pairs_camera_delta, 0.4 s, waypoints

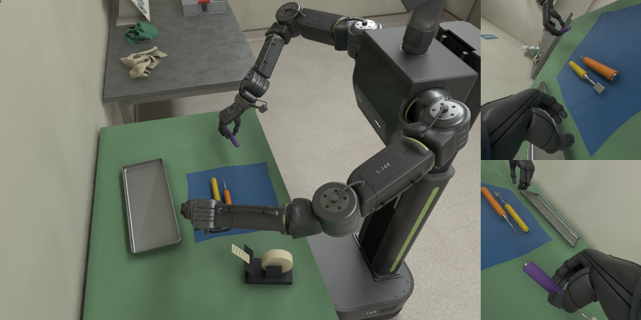R -39 -91 1298, -5 73 68, -91 25 -34, 13, tips 13 22 104, 20 48 106, 6 48 106, -9 36 47, -18 35 43. L -129 179 1050, -23 69 69, 25 72 -64, 24, tips 13 -21 104, 20 -58 105, 5 -58 105, -9 -34 56, -18 -33 50. Base. Camera 912, -2 -71 -70

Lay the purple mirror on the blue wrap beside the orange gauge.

R: position x=+24 y=+99 z=-136 rotation rx=+0.4 ry=+6.8 rz=+5.6 grip=-13 thumb thumb_x=+0 thumb_y=+12 thumb_z=-3 index index_x=-1 index_y=-6 index_z=-2 middle middle_x=-1 middle_y=-7 middle_z=-3 ring ring_x=+0 ring_y=+0 ring_z=+0 little little_x=+0 little_y=+0 little_z=+0 | L: position x=+0 y=+1 z=+0 grip=+1 thumb thumb_x=+0 thumb_y=+0 thumb_z=+0 index index_x=+0 index_y=+0 index_z=+0 middle middle_x=+0 middle_y=+0 middle_z=+0 ring ring_x=+0 ring_y=+0 ring_z=+0 little little_x=+0 little_y=+0 little_z=+0 | base forward=+0 left=+0 turn_left=+0.0
